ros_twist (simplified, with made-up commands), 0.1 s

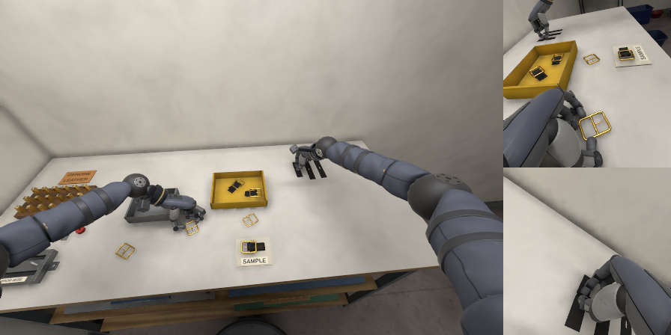R 719 -199 14, -2 11 -99, 99 10 -1, 0, tips 15 40 123, 16 55 124, 7 44 64, -10 41 57, -21 40 52. L 451 207 -4, -38 -19 -91, -44 90 0, 21, tips 18 -21 107, 17 -70 107, 7 -43 66, -10 -40 58, -21 -39 53. Base. Head 0 46. Camera 128 1 620, 70 0 -72, 0 -100 0

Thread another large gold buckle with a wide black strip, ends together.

right_twist: {linear: {x: 0.000, y: 0.000, z: 0.030}, angular: {x: 0.00, y: 0.00, z: 0.00}}
right_gripper: {position: 0.000}
right_thumb: {thumb_x: 0.000, thumb_y: 0.000, thumb_z: 0.000}
right_index: {index_x: -0.002, index_y: 0.012, index_z: 0.010}
right_middle: {middle_x: 0.000, middle_y: 0.000, middle_z: -0.010}
right_ring: {ring_x: 0.000, ring_y: 0.000, ring_z: 0.000}
right_little: {little_x: 0.000, little_y: 0.000, little_z: 0.000}
left_twist: {linear: {x: 0.000, y: 0.000, z: 0.000}, angular: {x: 0.00, y: 0.00, z: 0.00}}
left_gripper: {position: 0.006}
left_thumb: {thumb_x: 0.000, thumb_y: 0.000, thumb_z: 0.000}
left_index: {index_x: 0.000, index_y: 0.000, index_z: 0.000}
left_middle: {middle_x: 0.000, middle_y: 0.000, middle_z: 0.000}
left_ring: {ring_x: 0.000, ring_y: 0.000, ring_z: 0.000}
left_little: {little_x: 0.000, little_y: 0.000, little_z: 0.000}
cmd_vel: {linear: {x: 0.000, y: 0.000}, angular: {z: 0.00}}
head: {pan: 0.00, tilt: 0.00}
